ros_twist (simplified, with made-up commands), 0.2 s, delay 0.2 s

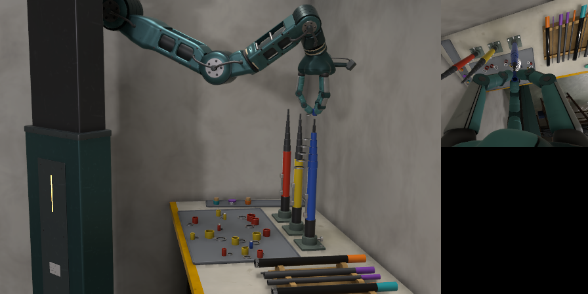R 309 -515 392, 0 0 -100, -100 -4 0, 8, tips 0 -12 152, 11 7 151, -10 6 152. Base. Camera -1062 -1232 548, 79 59 -17, 61 -80 1

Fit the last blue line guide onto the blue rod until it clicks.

twist: {linear: {x: 0.006, y: 0.002, z: -0.036}, angular: {x: 0.00, y: 0.00, z: 0.00}}
gripper: {position: 0.000}
thumb: {thumb_x: 0.000, thumb_y: -0.010, thumb_z: 0.003}
index: {index_x: 0.018, index_y: 0.011, index_z: 0.005}
middle: {middle_x: -0.020, middle_y: 0.007, middle_z: 0.008}
cmd_vel: {linear: {x: 0.000, y: 0.000}, angular: {z: 0.00}}
